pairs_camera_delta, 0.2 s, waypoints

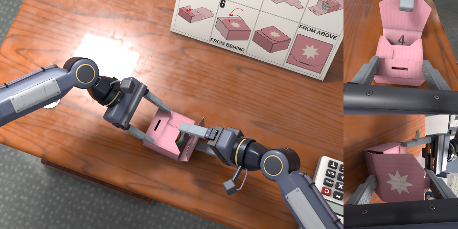R 49 53 1256, -81 -23 54, -40 -47 -79, 89. L -37 21 1289, 74 51 44, -42 86 -29, 77. Base. Camera 1294, 0 -32 -95

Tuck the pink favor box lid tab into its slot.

R: position x=+0 y=+0 z=+1 rotation rx=+0.0 ry=-0.1 rz=+0.0 grip=-3 | L: position x=-1 y=+1 z=+4 rotation rx=+0.0 ry=-0.5 rz=+0.1 | base forward=+0 left=+0 turn_left=+0.0
